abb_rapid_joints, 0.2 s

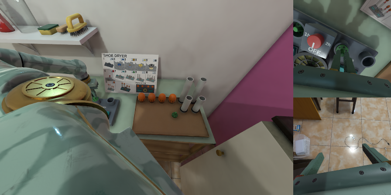R joints -21 0 53 33 123 22 113, -203 -455 516, -41 -42 -81, -84 51 16, 110. L joints 80 121 -110 103 109 -64 56, 134 633 893, 0 0 -100, 86 -51 0, 11. Torso joints 356. Base. Head 50 49. Camera 110 60 1389, 43 50 -75, 76 -65 0
T_ROB_R: MoveAbsJ [-21.2,-0.3,53.0,32.8,122.9,21.9,113.2], vmax, fine, tool0;
T_ROB_R: g_MoveTo 110.0;
T_ROB_L: MoveAbsJ [79.6,121.4,-109.8,102.8,109.2,-64.5,56.2], vmax, fine, tool0;
T_ROB_L: g_MoveTo 10.6;
Set_torso [355.7];
Set_base [0.0,0.0,0.0];
Set_head [49.7,48.7];

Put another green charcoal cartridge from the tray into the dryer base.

T_ROB_L: MoveAbsJ [79.8,120.8,-110.9,102.3,108.6,-63.4,55.9], vmax, fine, tool0;
T_ROB_L: g_MoveTo 0.4;
Set_base [0.1,0.0,0.0];
